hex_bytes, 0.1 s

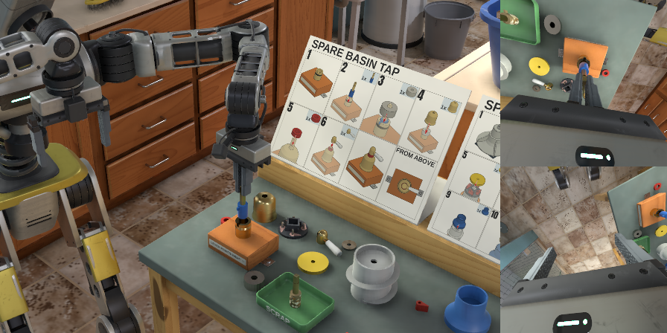R -313 711 1146, 0 100 0, 82 0 57, 110. L -15 891 1283, 0 100 0, -71 0 70, 7. Base. Camera 1052, 0 55 84, 100 0 0

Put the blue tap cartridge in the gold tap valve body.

8008008008008008000007FE80380B7F08167D2FFF800800800
